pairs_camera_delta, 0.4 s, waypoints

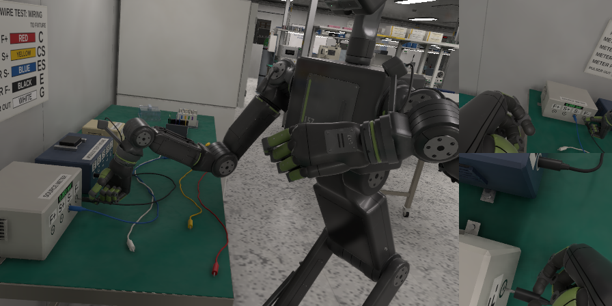R -361 130 974, -53 73 -43, -11 45 89, 1, tips 17 36 106, 19 58 108, 6 45 62, -10 43 56, -22 41 51. L 86 3 607, -43 28 86, 90 7 42, 14, tips 17 -27 107, 18 -67 108, 6 -44 74, -10 -40 66, -21 -39 60. Base. Camera 512, 13 -94 -31

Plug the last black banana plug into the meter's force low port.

R: position x=-7 y=-1 z=-1 rotation rx=+0.0 ry=+0.0 rz=+0.1 grip=-1 thumb thumb_x=+1 thumb_y=+5 thumb_z=-2 index index_x=+1 index_y=-5 index_z=-3 middle middle_x=+0 middle_y=+0 middle_z=+0 ring ring_x=+0 ring_y=+0 ring_z=+0 little little_x=+0 little_y=+0 little_z=+0 | L: position x=+0 y=+0 z=+0 rotation rx=-0.1 ry=+0.0 rz=+0.0 grip=+1 thumb thumb_x=+0 thumb_y=+0 thumb_z=+0 index index_x=+0 index_y=+0 index_z=+0 middle middle_x=+0 middle_y=+0 middle_z=+0 ring ring_x=+0 ring_y=+0 ring_z=+0 little little_x=+0 little_y=+0 little_z=+0 | base forward=+0 left=+0 turn_left=+0.0
